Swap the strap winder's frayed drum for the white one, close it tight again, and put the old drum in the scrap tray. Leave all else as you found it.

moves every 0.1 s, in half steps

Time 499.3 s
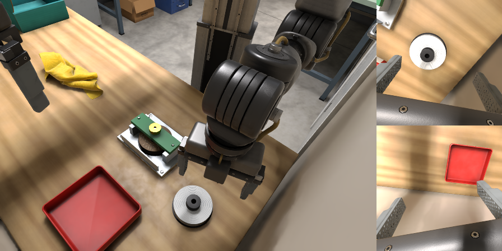C550 R441560310500600500594500465110e419470363 L519600300500600500594500465110e563559362

hold
R501500506500498500500 L501500508
R504500517500496500500 L502500520498500502500
R510500539500492500500 L507500547494500501500
R513498564500488500500 L512502576492500503500
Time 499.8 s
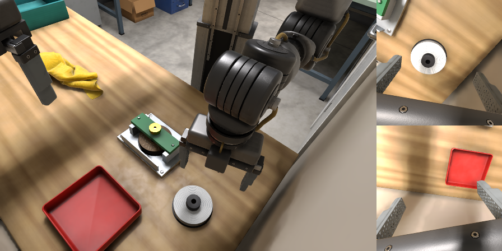C550 R442560315500600500595500469110e416469364 L520600306499600498594500465110e566562366

R519498586500482500500 L516502598489500505500
R524498599500480500460 L516502610489500505500
R525500605500478500460e452494539 L516502614487500505500
R525504603500478500460e458494536 L518504615487500505500
R525512603502476500460e467500529 L518504615489500505500
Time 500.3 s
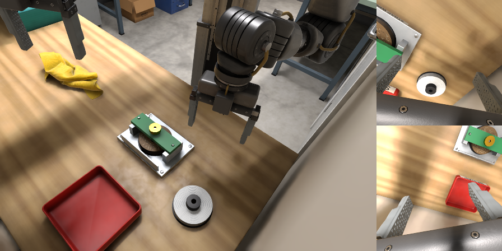C550 R447561340500600499599500486078e404468374 L524601334495599486594500465110e584569384

R525524601502476500462e476518522 L518504615489500505500
R522542595502476498500e482530516 L516502610489500505500
R519562584502478498500 L515504604489500505500
R515578568500478500500 L511504582492500503500
R511592551500478500500 L508504555496500502500
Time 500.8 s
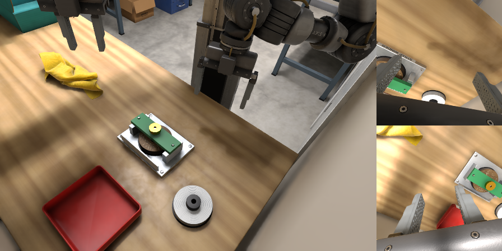C550 R452575361500600499600500507048e400478377 L527601359492597477594500465110e605568386

R509594533500478500500 L505502527
R504590521502480500500 L501502510
R501570508500484500500
R500546504500490500500
R500524500
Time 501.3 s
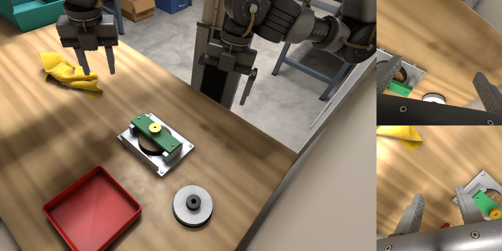C550 R452592365500600500598500520048e401494378 L527602361492597477594500465110e606568385

hold
hold
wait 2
Le499500510
Le498502518
hold
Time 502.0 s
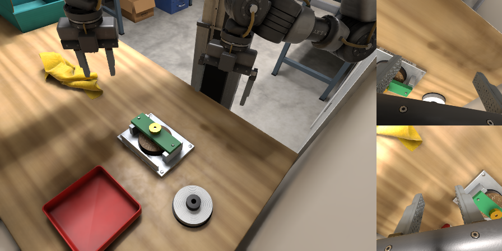C550 R452593365500600500598500520048e401494379 L528602361492597477594500465110e606568387

hold
hold
L492500497503496506500
L486500497509488511500
L478498496512482517500
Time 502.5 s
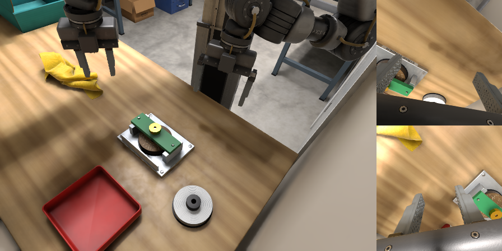C550 R452593365500600500598500520048e401494379 L526602360489597480595505469110e605569391

L476498495514480520500
L473498493516480522500
L473500491518480520500
L477500492514482518500
L483500494511484513500
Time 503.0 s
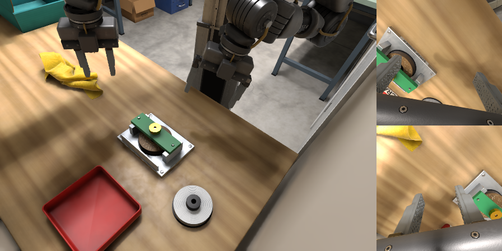C550 R452593365500600500598500520048e401494379 L520602359474596490596524487110e594570409

L490500495505490509500
R502500500
hold
hold
hold
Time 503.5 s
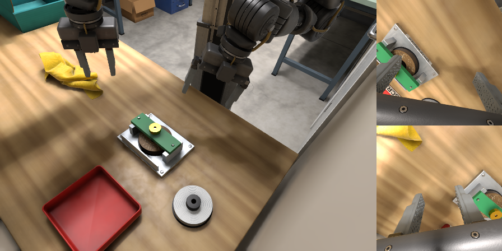C550 R453593365500600500598500520048e401494379 L519602358471595491596528492110e590569413

B500500504
B500500515
B500500532
L504500500 B500500549
R504500496500498500500 B500500562
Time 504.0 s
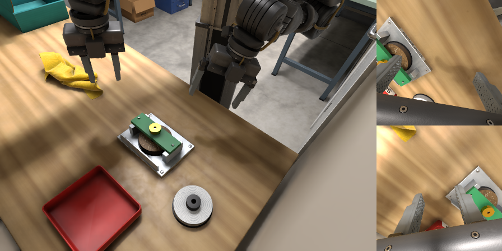C550 R458593359500600500596500528048e406494368 L525601357472595489596528499110e593569417

B500500569
B500500572
B500500570
B500500564
B500500553
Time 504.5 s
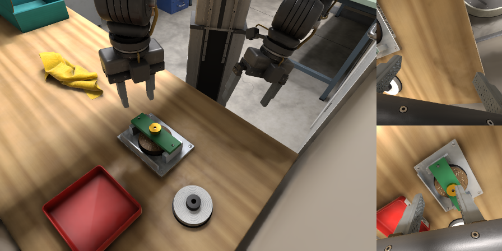C550 R481593343500600500586500552048e427495339 L545602358475595482593528523110e596569433

B500500538
B500500521
hold
R496500502 L496500500
hold
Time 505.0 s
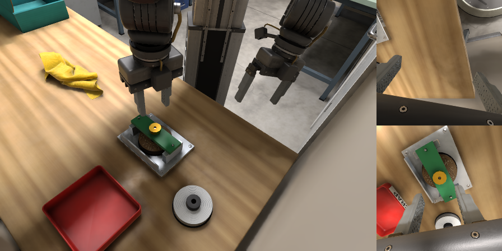C550 R488593339500600500582500558048e435495331 L551602359477595481591528530110e596569437

hold
hold
hold
R502512502
R502526502
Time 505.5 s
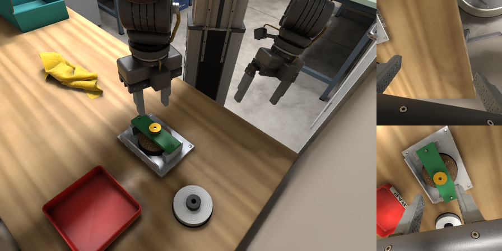C550 R488594339500600500582500557048e435495332 L551602359477595481591528530110e596569437

R502552502500502500500
R502570500
R502576502
R500566502
R500546500
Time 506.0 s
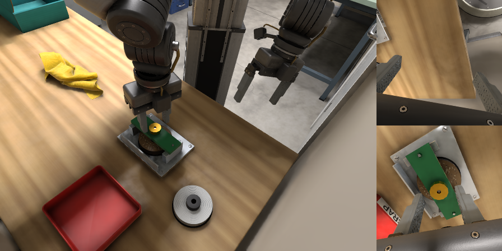C550 R488610340500600500582500557048e436507335 L551602359477595481591528530110e596569437

R500530500e508516503
R500514500
hold
hold
R500500500500502500460
